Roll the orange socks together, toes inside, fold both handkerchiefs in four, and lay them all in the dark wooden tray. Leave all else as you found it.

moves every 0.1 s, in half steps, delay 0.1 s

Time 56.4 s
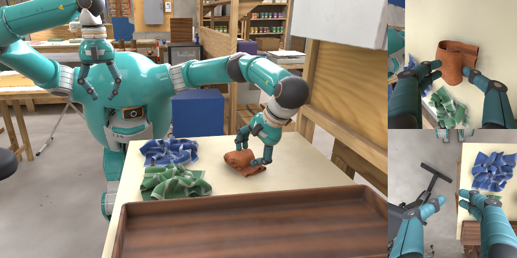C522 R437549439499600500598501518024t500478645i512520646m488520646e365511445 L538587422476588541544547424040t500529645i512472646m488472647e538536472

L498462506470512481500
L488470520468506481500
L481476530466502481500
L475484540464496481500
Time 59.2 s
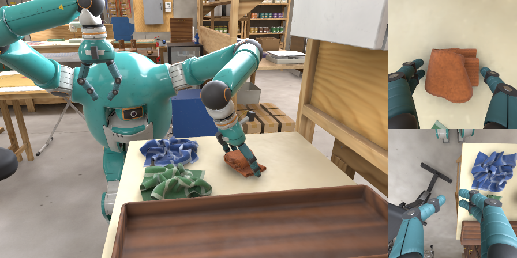C522 R437549440499600500598501518024t500478645i512520646m488520646e365511445 L535596427537590523543505410110t500564646i512438647m488437647e544529480

hold
hold
Lt500491500i500507500m500506500
Lt500486500i500512500m500511500
hold
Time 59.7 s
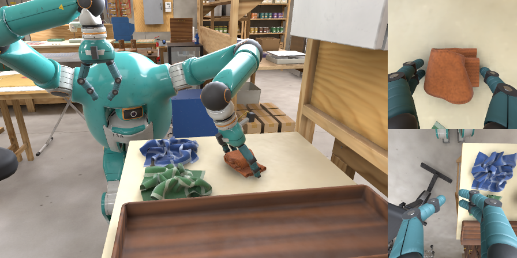C522 R437549440499600500598501518024t500478645i512520646m488520646e365511445 L535596427537590523543505410099t500559646i512443647m488442647e544529480

Li500512500m500511500
Lt500496500i500512500m500511500
Lt500496500i500512500m500511500
Lt500494500i500512500m500511500
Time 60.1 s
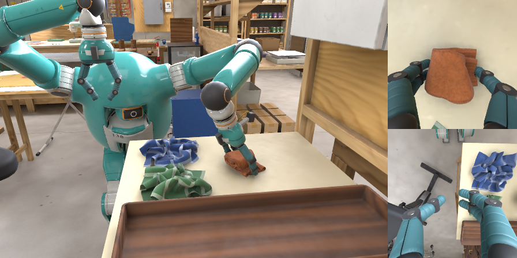C522 R437549440499600500598501518024t500478645i512520646m488520646e365511445 L535596427537590523543505410076t500550646i512458647m488455647e544529480

Lt500492500i500512500m500511500
Lt500491500i500512500m500512500
Lt500491500i500512500m500512500
Lt500490500i500512500m500512500
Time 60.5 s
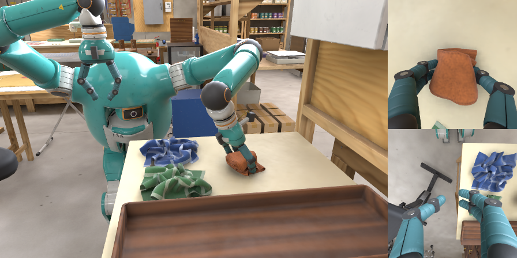C522 R437549440499600500598501518024t500478645i512520646m488520646e365511445 L535596427537590523543505410058t500542646i512470647m488464647e544529480

Lt500488500i500507500m500513500
Lt500488500i500506500m500513500
Lt500488500i500505500m500512500
Lt500489500m500507500
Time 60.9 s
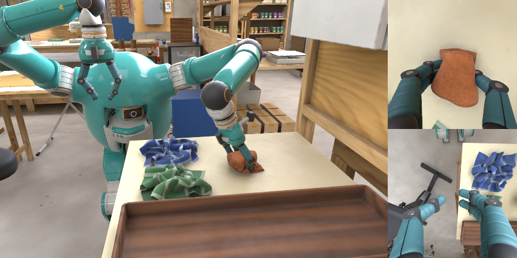C522 R437549440499600500598501518024t500478645i512520646m488520646e365511445 L534596427537590523543506410037t500529646i512477647m488473648e544529480

Lt500494500m500507499
Lt500498500m500504499
Lt500496498i500505498m500507498
Lt500494498i500507498m500508498
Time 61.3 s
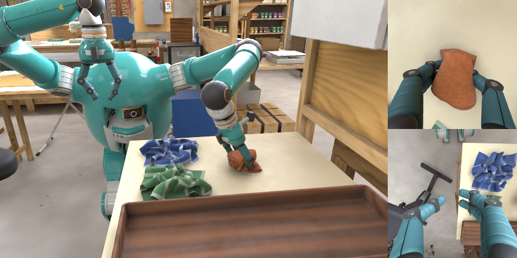C522 R437549440499600500598501518024t500478645i512520646m488520646e365511445 L535596427537590523543505410029t500524646i512480647m488476647e544529480

hold
Li500504499
Lt500496499
hold
Li500503499
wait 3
L502492500
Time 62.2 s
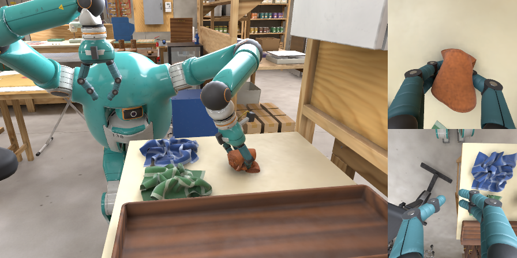C522 R437549440499600500598501518024t500478645i512520646m488520646e365511445 L535596427537590523543505410021t500521645i512484646m488481646e544529480

L500480500
L500460500i500502500
L500444500t500499500i500501500m500501500
L500438500
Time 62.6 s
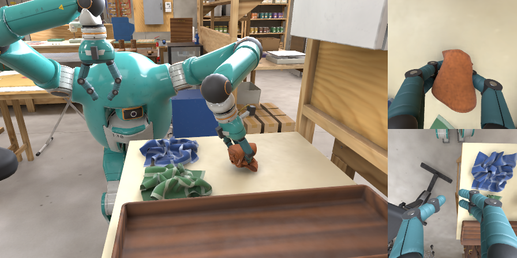C522 R437549440499600500598501518024t500478645i512520646m488520646e365511445 L535587427537590523543505410020t500520645i512484646m488482646e543526481

L500440500500500498500
L500454500i500501500
L500470500t500500501
L500486500
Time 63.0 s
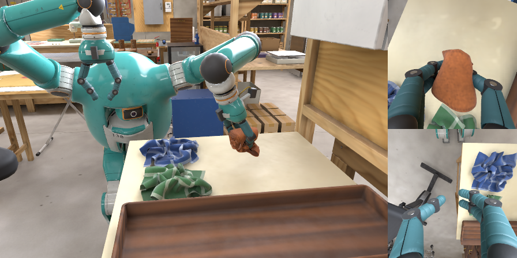C522 R437549440499600500598501518024t500478645i512520646m488520646e365511445 L535578427538590523543505410021t500521645i512483646m488482646e542523482

Li500501500
Lt500499499
Lt500499499m500501500
L500500500
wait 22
L504496488500512498500
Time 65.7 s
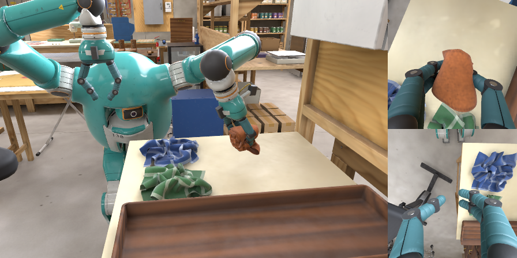C522 R437549440499600500598501518024t500478645i512520646m488520646e365511445 L535578427538590523543505410022t500522645i512483646m488482646e542523482

L510490474498526498500e492490498
L517484456496544496500
L523478444496558492500
L527474436496566490500
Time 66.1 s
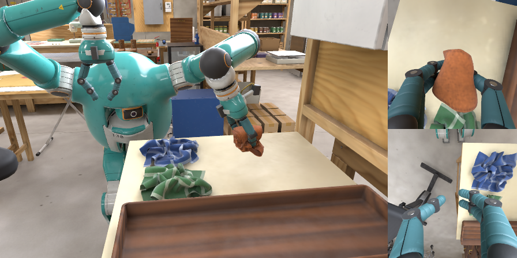C522 R437549440499600500598501518024t500478645i512520646m488520646e365511445 L538575420544589511520502402022t500522645i512483646m488482646e541521482

L529474435496568490500
L529476437494568490500
L529476437494568492500
L531480435496568490500e514500514
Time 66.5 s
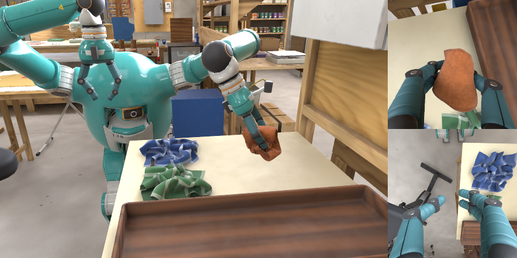C522 R437549440499600500598501518024t500478645i512520646m488520646e365511445 L545569403549585481464499407022t500522645i512484646m488482646e543522484

L531486431496566490500
L533500423496562488500
L540518415496556488500
L542528409496554486500
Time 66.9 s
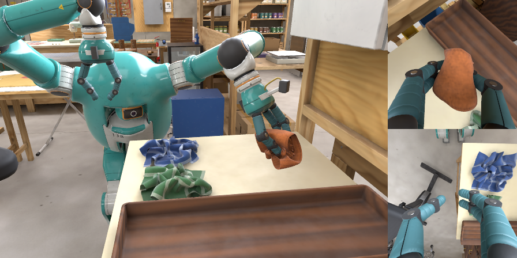C522 R437549440499600500598501518024t500478645i512520646m488520646e365511445 L551568388543581460430502428022t500522645i512484646m488482646e544525483

L542532409496552486500
L540536413496550488500
L541540421496544488500
L537546445496532492500
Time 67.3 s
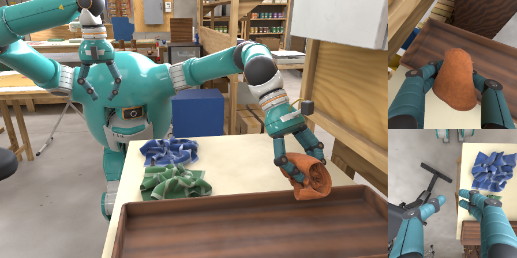C522 R437549440499600500598501518024t500478645i512520646m488520646e365511445 L560575369532577444409509459022t500522645i512484646m488482646e541534475

L533554471498518496500
L528556493498508498500
L526556504
L526550508
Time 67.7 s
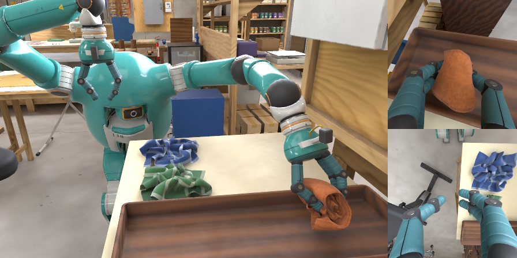C522 R437549440499600500598501518024t500478645i512520646m488520646e365511445 L566586363528575440405511470022t500522645i512484646m488482646e542542473

L526540508
L520526506
L512516504
L506508502
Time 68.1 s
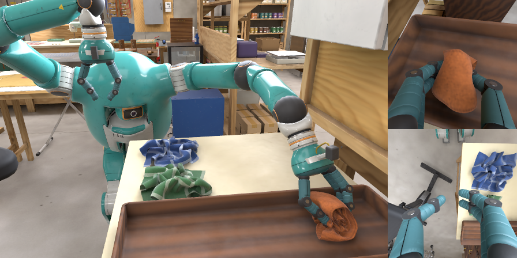C522 R437549440499600500598501518024t500478645i512520646m488520646e365511445 L571594365528575439405511470022t500521645i512484646m488482646e544545474

hold
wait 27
Lt500501501i500498501m500498501
Lt500512502i500487502m500487502
Lt500524501i500473501m500474501
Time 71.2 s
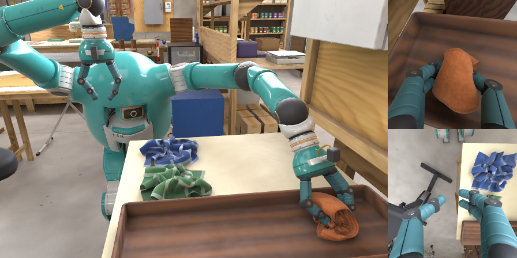C522 R437549440499600500598501518024t500478645i512520646m488520646e365511445 L572594365528575440405511470026t500524646i512481647m488479647e544545474

Lt500527499i500469499m500471499
Lm500478499
Lt500511499
hold
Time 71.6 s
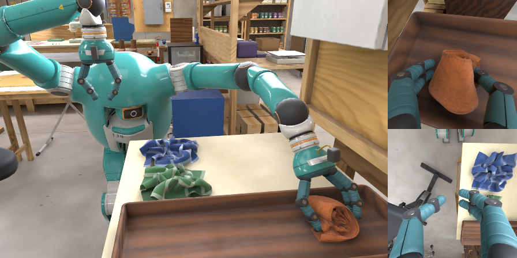C522 R437549440499600500598501518024t500478645i512520646m488520646e365511445 L572594365528575440405511470078t500548646i512453647m488453647e544546474

Li500498500
hold
hold
L500496502
L498488506
